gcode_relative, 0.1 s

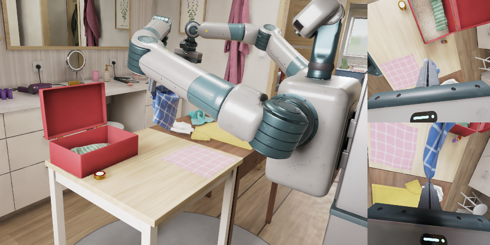R 700 -264 297, 14 0 -99, 99 8 14, 2. L 701 -44 300, 15 0 -99, 97 -18 14, 2. Base. Camera -112 859 534, 55 -78 -30, -80 -59 7

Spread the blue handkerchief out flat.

T1 G91 G1 X0.2 Y0.0 Z9.9 A0.0 B0.0 C0.0 S0.0
T2 G91 G1 X0.3 Y0.1 Z9.8 A0.0 B0.0 C0.0 S0.1
